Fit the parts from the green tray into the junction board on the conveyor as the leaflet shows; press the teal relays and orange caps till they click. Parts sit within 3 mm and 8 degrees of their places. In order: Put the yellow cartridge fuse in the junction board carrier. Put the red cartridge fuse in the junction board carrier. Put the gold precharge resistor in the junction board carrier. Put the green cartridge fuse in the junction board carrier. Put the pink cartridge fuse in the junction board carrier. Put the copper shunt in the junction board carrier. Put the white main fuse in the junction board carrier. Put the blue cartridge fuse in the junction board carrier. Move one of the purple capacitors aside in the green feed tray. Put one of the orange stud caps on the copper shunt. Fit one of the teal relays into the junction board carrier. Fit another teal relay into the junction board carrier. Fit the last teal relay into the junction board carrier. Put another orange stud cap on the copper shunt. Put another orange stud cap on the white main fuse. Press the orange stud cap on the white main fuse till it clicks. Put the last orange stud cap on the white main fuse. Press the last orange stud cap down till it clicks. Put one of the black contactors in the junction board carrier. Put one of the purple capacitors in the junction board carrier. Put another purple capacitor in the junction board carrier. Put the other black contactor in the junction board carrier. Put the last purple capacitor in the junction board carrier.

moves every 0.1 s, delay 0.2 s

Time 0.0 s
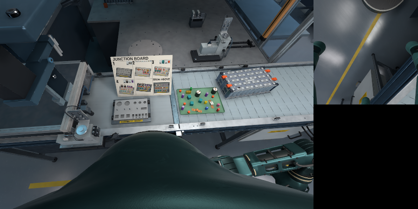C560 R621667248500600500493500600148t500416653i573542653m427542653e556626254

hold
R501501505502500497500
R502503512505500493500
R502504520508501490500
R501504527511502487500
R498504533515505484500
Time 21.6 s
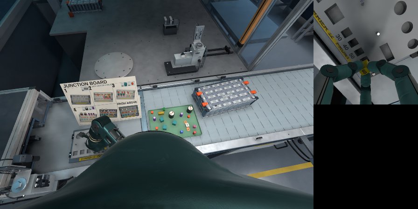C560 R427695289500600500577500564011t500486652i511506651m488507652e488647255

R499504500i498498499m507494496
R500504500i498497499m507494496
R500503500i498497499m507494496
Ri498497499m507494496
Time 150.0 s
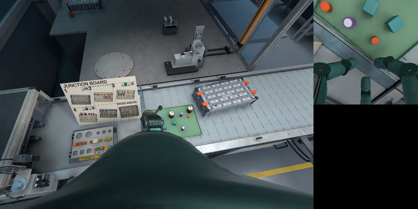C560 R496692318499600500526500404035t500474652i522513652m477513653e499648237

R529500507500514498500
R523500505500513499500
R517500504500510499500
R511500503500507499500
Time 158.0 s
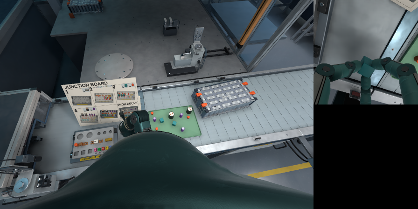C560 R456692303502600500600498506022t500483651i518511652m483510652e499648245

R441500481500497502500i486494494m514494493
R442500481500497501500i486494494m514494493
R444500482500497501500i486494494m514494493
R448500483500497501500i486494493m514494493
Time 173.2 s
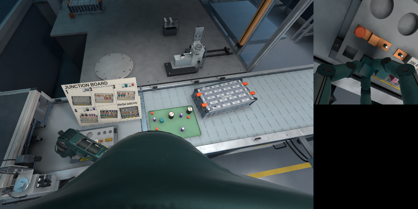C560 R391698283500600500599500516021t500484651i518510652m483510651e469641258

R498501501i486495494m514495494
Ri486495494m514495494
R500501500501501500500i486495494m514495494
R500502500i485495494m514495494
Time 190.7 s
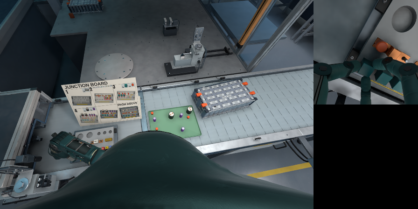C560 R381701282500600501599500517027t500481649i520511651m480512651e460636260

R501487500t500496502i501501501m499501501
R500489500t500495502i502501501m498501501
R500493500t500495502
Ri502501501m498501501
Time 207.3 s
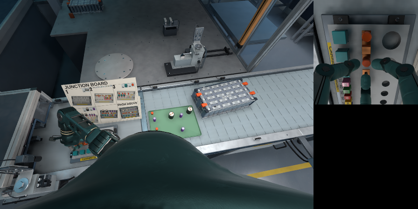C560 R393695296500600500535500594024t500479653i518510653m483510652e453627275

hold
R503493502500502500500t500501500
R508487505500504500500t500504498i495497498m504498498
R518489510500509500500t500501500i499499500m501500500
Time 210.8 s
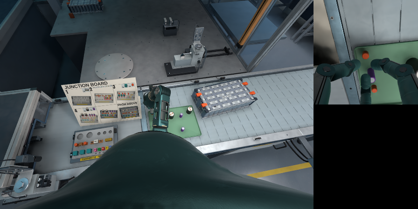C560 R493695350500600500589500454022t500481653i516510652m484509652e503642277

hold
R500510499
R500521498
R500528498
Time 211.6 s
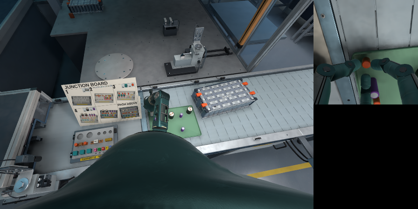C560 R493709350500600500589500454022t500481653i516510652m484509652e503641277

hold
hold
R500500500
Rt500503500i498499500m501499501
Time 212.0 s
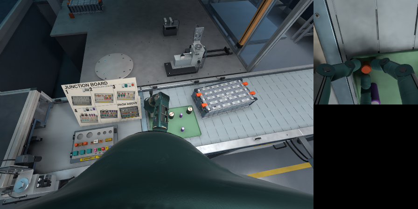C560 R493710350500600500589500454022t500481653i516510652m484509652e503641277

Rt500505500i496498500m503498501
Rt500505500i496497500m504498500
Rt500505500i495497500m505497500
Rt500502499i498499499m502499499
Rt500505497i493496496m507496496
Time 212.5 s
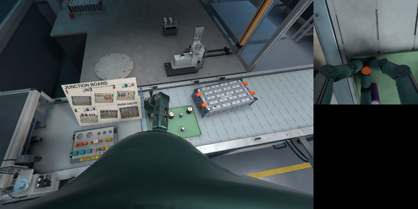C560 R493710350500600500589500454015t500485653i514508653m486508653e503641277

Rt500509495i488493493m512493493
Rt500511494i486492491m515492491
R500499500i487492492m514492492
R500492500
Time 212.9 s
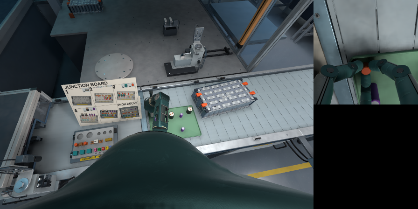C560 R493710350500600500589500454013t500486652i513507652m487508652e503641277

R500484500
R499476500
R497471498500499501500
R488469492500493500500
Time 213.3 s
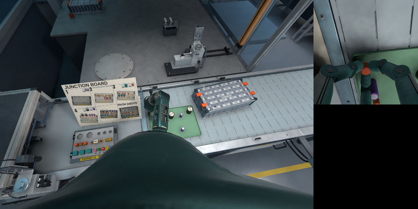C560 R493703350500600500589500453012t500486652i512507652m487508652e503642276

R478472485499486500500
R465483477499478500500
R456493472500472500500
R451499469500470500500
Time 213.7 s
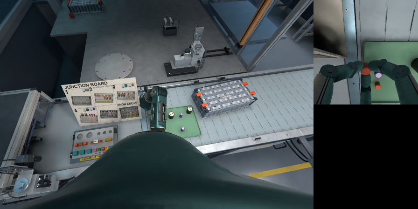C560 R483692344500600500596500472012t500486652i512507652m487508652e500643273

R450500468499469500500
R450500467499468501500
R450500468499469501500
R450500468499469500500
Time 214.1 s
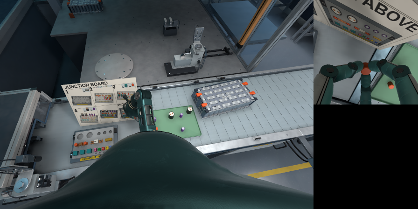C560 R460692329500600501597500524012t500486652i512507652m487508652e494644270

R450500468499469500500
R451500468499469501500
R452500470499470501500
R456500472500473501500
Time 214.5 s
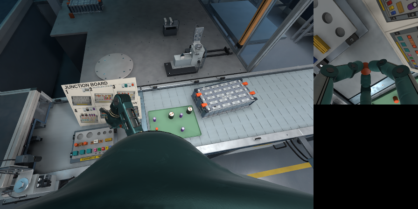C560 R440692316501600500579499561012t500486652i512507652m487508652e486643269

R461500475500476501500
R466501477499478501500
R470502481499481501500
R477506485499486500500
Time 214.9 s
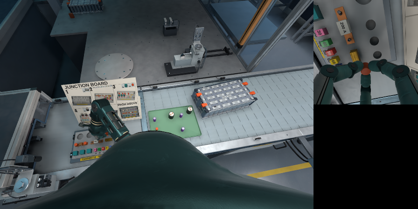C560 R423692305500600500551500586012t500486652i512507652m487508652e476640271

R483511489500490500500
R490513494500494501500
R496511498500497501500
R500506500
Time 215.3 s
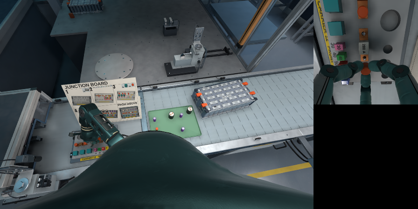C560 R415696300500600500536500593012t500486652i512507652m487508652e470638271

hold
hold
R500500500
hold
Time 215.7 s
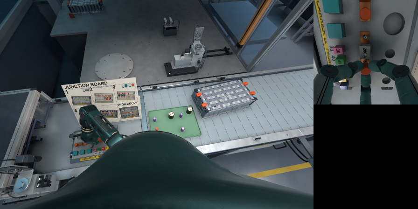C560 R415698300499600500535500594012t500486652i512507652m487508652e470638271

R499501500
R499502500
R499503500
R500503500
hold
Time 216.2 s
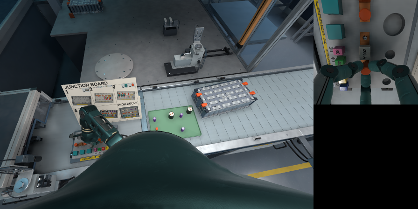C560 R415699300499600500535500594012t500486652i512507652m487508652e470638272

R501502500
hold
R501502500
R500503500
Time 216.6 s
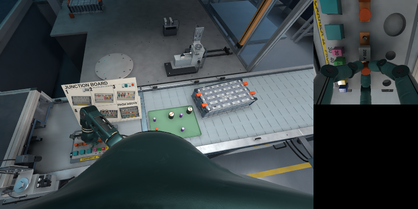C560 R415699300499600500535500594012t500486652i512507652m487508652e470638272

R500503500
R500504500
R500505500
hold
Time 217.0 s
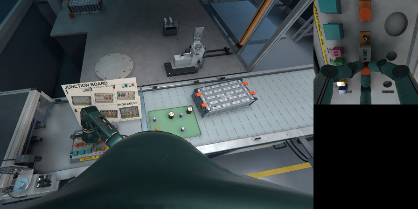C560 R415701300500600500535500594012t500486652i512507652m487508652e470638272

hold
hold
Rt500505498i494496497m507495497
Rt500501500i499500500m501500500
Rt500499500i501500500m499500500
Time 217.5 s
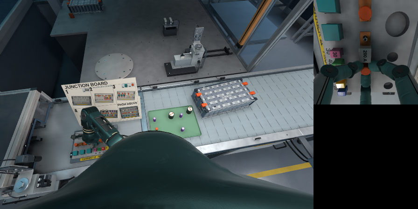C560 R415702300499600500535500594012t500486652i512507652m487508652e469638272

R500501500500499500500t500498500i501501500m499501500
Rt500498499i502501499m498501499
R500499500t500497500m497502500
R500495500500501500500t500497499i503502499m496503500
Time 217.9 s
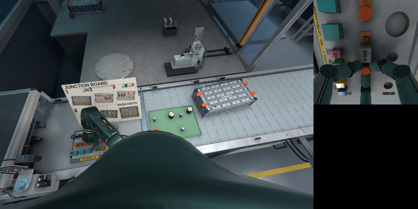C560 R415702300499600500535500594016t500484652i514508652m486508652e469638272

R500492500t500497500i502501500m495503501
R500491500m498501501
R500492500
R500495500i501501501
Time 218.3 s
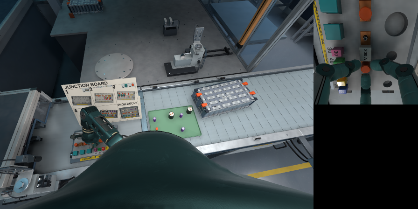C560 R415699300499600500535500594023t500480652i517510651m482510652e470638271

Rt500499501
hold
hold
R500497500t500503500i498499500m503498499
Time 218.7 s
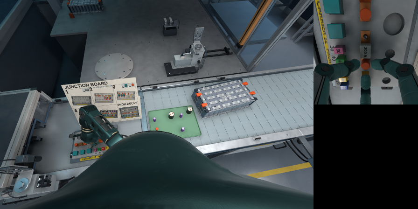C560 R415697300499600500535500594025t500479653i518510652m482510653e470638271

R500494500t500505500i496498500m505497500
R500493500t500505500
R501494500t500505500i496498500m505497500
R500496500t500505500i496498500m505497500
Rt500505500i496498500m505497500
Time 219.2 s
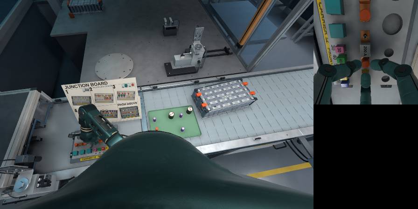C560 R415695300499600500535500594016t500484653i515508652m486508653e470638271

Rt500505500i496497500m505497500
Rt500505500i496497500m505497500
R500501500t500505500i495497500m505497499
R500503500t500505500i495497500
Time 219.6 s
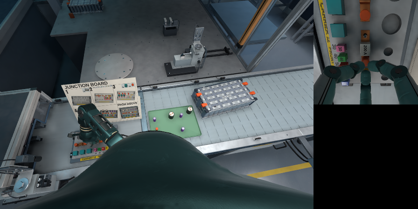C560 R415695300499600500535500594004t500490653i510506653m492505653e470638271

R501505500t500502499i498499499
R501505500t500506497i494497496m508496496
R500506500
R500506500i494497497
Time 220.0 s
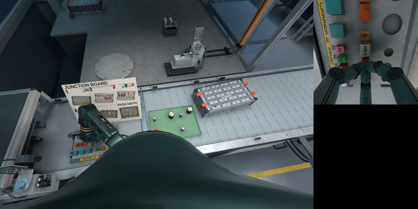C560 R415696300499600500535500594000t500492654i508504653m493504654e470638271

R500506500
R500506500
R500508500
R499508499
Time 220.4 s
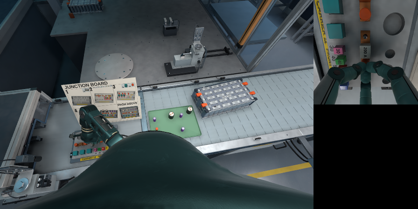C560 R415698300499600500535500594000t500493653i507504653m494504653e469638272

R499508499t500508496i491495495m509495495
R499508500499500499500t500509496m511494495
R499505500t500508496m510494495
R500502499
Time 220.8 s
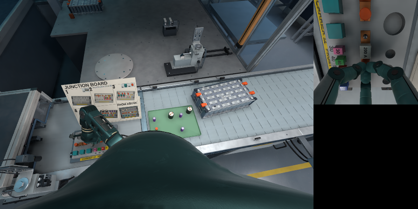C560 R414698300499600500535500594000t500493653i507504652m494504653e468637272

R500502499
Rt500509496i491495495m511494494
Rt500510495i490494494m512493493
Ri489493493m513492492
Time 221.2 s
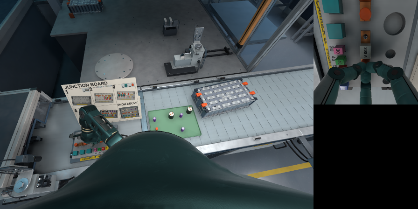C560 R415698300500600500535500594000t500493653i507504652m494504653e469638272

hold
R500500500t500505496i493496495m508496494
R500499500t500495498i503502498m497502498
Rt500488499i509505500m490506499
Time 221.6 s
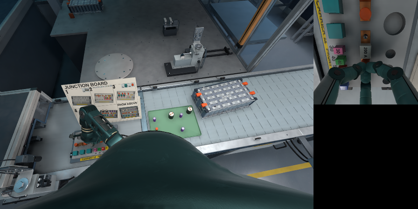C560 R415698300500600500535500594000t500493653i507504652m494503653e469638272

R500499500i510506501m490506500
Rt500492501
R500499500500499500500
R500500500
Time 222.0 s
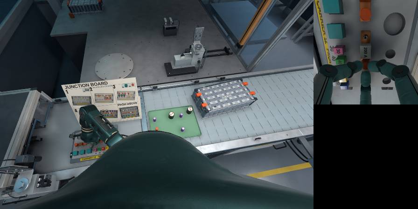C560 R415698300500600500535500594018t500482652i515509652m486508652e470638272

R500502500500500500500
R500504500500501500500
R500505500
R500506500
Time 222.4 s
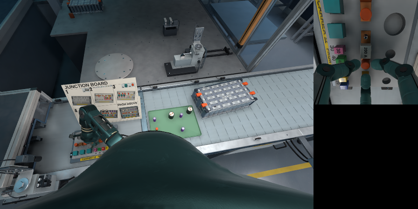C560 R415698300500600500535500594023t500480653i517510653m483510652e470637272

R500506500
R500506500
R500505500
hold
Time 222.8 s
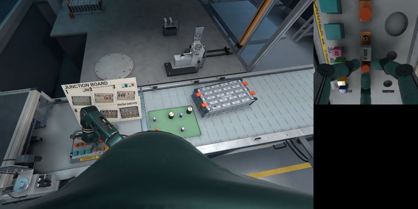C560 R415701300500600500535500594023t500480653i517510653m483510652e469637272

Rm498501501
R501501500
hold
Rt500503500i497498500m500500501
Rt500505500i495497500m502499501
Rt500505500m502499501
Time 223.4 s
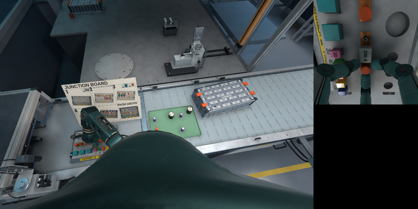C560 R415701300500600500535500594021t500481653i517510653m485509651e469637272

Rt500505500i495497500m499501501
Rt500502499i498499499m501500500
Rt500509495i489494493m510494494
Rt500516491i480488487m519489488
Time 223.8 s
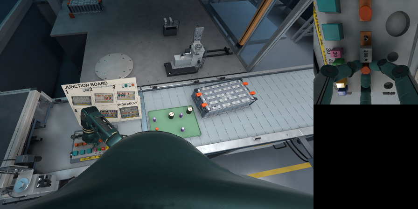C560 R415702300500600500535500594015t500484653i513508653m486508652e469637272

Rt500521488i475486482m524486483
hold
Rm522487485
R499498499i477487484
R499497499
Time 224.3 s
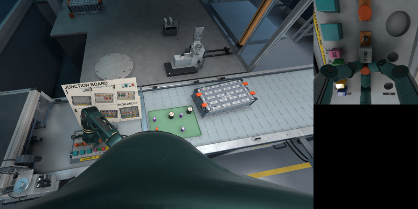C560 R415702300500600500535500594011t500486652i512507652m488507651e469637272

R500496499
hold
hold
Rt500515492i482490489m517490490
Rt500505498i494496497m506496497
